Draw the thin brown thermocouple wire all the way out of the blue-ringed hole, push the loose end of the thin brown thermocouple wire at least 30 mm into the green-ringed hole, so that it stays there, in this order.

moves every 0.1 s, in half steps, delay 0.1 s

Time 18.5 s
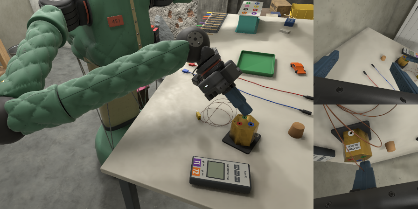C539 R553596359559562448566500575000e401590357 L619541422511546412401504490110e633568583

hold
hold
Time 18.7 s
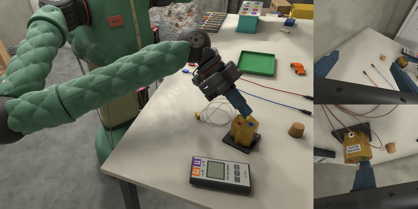C539 R553597359559562449566500575000e402589357 L619541422511546412401504490110e633568583

hold
hold
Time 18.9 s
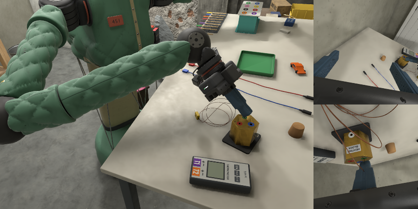C539 R553597359559563449566500575000e402589357 L619541422511546412401504490110e633568583

R497496501500500500530
hold
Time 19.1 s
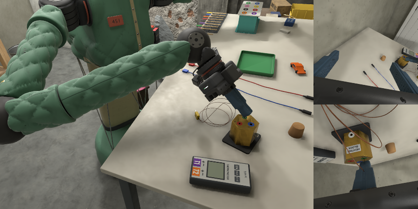C539 R553597359559563449566500575000e402589357 L619541422511546412401504490110e633568583

hold
hold
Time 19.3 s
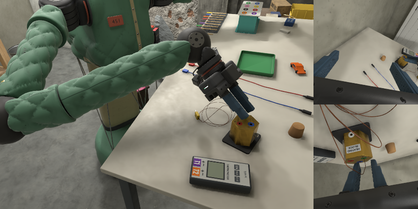C539 R553596359559563449566500575030e402589357 L619541422511546412401504490110e633568583

R496496502500500500513
R492488505
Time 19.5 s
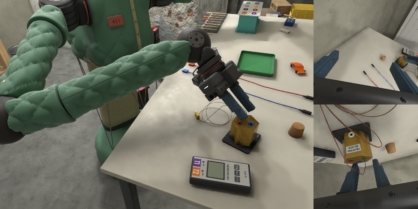C539 R553596359559563449566500575040e402589357 L619541422511546412401504490110e633568583

R489478507500500500517
R483466513
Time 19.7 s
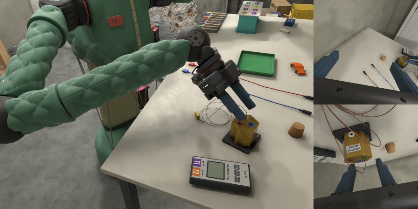C539 R553595359559563449566500575054e402589357 L619541422511546412401504490110e633568583

R476456521
R464446530
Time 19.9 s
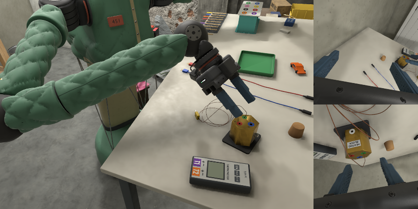C539 R551592361559563449566500575060e401587357 L619541422511546412401504490110e633568583

R455438536e483486497
R454438538e489484498
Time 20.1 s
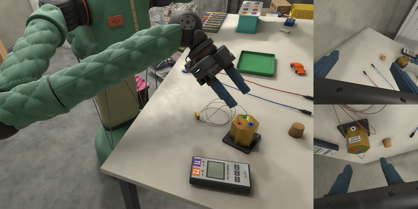C539 R547586364559563448566500575060e399585357 L619541422511546412401504490110e633568583

R458446535e488480497
R468458527
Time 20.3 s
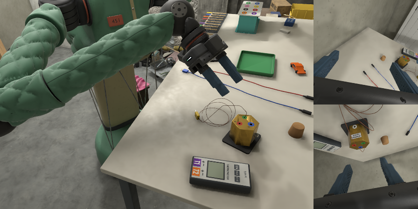C539 R543580368559563449566500575060e397583357 L619541422511546412401504490110e633568583

R478470517
hold
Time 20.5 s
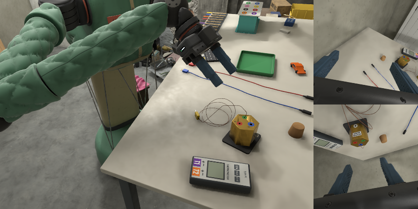C539 R540576371559563449566500575060e396580356 L619541422511546412401504490110e633568583

hold
R497498501
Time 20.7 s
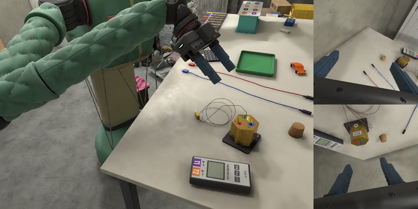C539 R539575371559563449566500575060e395579356 L619541422511546412401504490110e633568583

hold
hold
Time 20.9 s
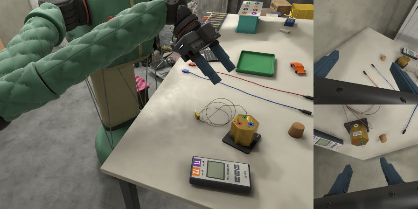C539 R539576371558563449566500575060e395579356 L619541421511546412401504490110e633568583

hold
hold
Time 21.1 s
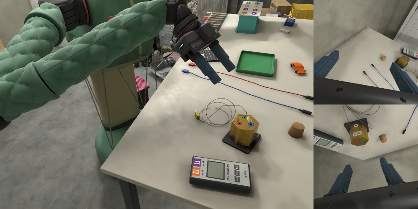C539 R539575371558563449566500575060e395579356 L619541422511546412401504490110e633568583

hold
hold
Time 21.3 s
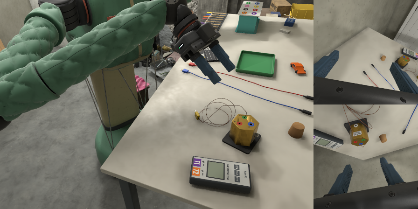C539 R539575371558563449566500575060e395579356 L619541422511546412401504490110e633568583

done
